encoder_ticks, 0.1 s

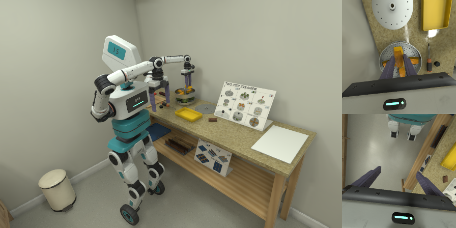R joints 139 13 -100 84 -43 97 -111, 371 -20 319, 0 0 -100, 0 100 0, 128. L joints 44 132 -57 85 120 -88 127, 146 685 186, 1 -1 -100, -24 -97 0, 31. Torso joints 372. Base. Camera 1072 -848 800, -54 71 -45, 82 57 -9
3628,2198,906,3002,1558,3156,789,128,2549,3549,1396,3011,3408,1045,3496,31,372,0,0,2048

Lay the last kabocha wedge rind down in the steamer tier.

3628,2197,906,3001,1558,3156,789,128,2546,3550,1397,3015,3405,1047,3499,0,372,0,0,2048
